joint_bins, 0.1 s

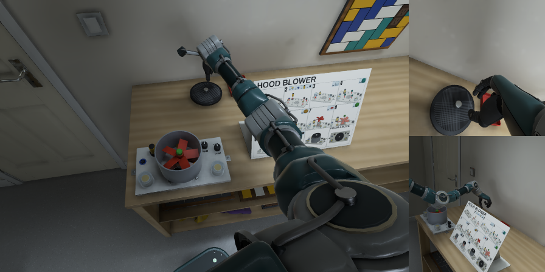R joints 49 30 -24 54 13 -65 40, 720 -405 1011, 3 -3 -100, 80 -59 5, 33, tips 15 23 124, 23 71 125, 6 71 125, -10 40 66, -22 39 60. Torso joints 861. Base. Head -30 55. Camera 117 -40 1571, 49 -28 -83, -49 -87 0

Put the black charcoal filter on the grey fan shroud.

127 128 129 128 127 128 127 87 128 128 128 128 128 128 128 128 128 128 128 128 128 128 128 122 128 128 128 128 128
